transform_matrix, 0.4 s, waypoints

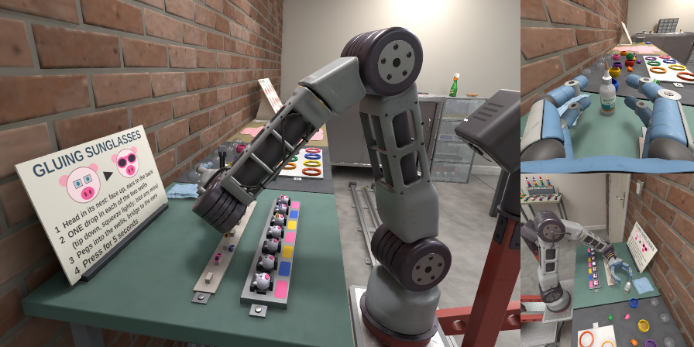R 748 -79 74, 26 -96 -8, -97 -26 -1, 54, tips 18 -35 147, 18 35 147, -18 35 147, -18 -35 147. Camera 522 652 332, 17 -93 -32, -98 -18 1
matrix: 0.014 -0.966 0.258 0.748 -0.078 -0.258 -0.963 -0.079 0.997 -0.007 -0.079 0.074; gripper: 0.054; thumb: 0.018 -0.035 0.147; index: 0.018 0.035 0.147; middle: -0.018 0.035 0.147; ring: -0.018 -0.035 0.147

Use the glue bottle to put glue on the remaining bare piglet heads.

matrix: 0.014 -0.966 0.257 0.750 -0.073 -0.257 -0.964 -0.086 0.997 -0.006 -0.074 0.070; middle: -0.018 0.035 0.146
